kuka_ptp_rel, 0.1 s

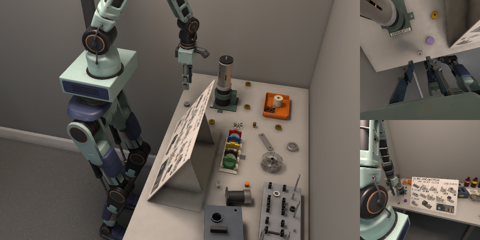R joints -6 25 26 134 -24 26 49, 325 173 134, 0 1 -100, 6 -100 -1, 42. Torso joints 426. Base. Camera 697 -1123 1109, -22 71 -66, 95 30 0

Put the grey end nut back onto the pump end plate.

PTP_REL {A1 -2.80, A2 3.34, A3 -3.31, A4 -0.46, A5 -2.46, A6 -3.01, A7 2.15}
